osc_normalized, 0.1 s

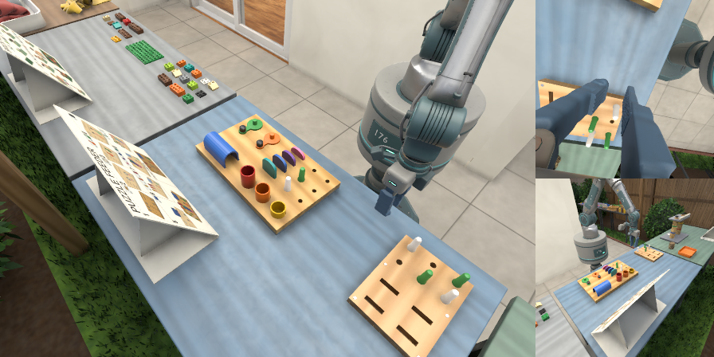R 449 178 136, -5 0 -100, -100 -1 5, 27. Base. Camera 948 294 729, -41 -47 -78, -76 65 1

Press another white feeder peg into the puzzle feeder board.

[-0.024, 0.113, -0.009, 0.000, 0.000, 0.000, 0.40, 0.000, 0.000, 0.000]
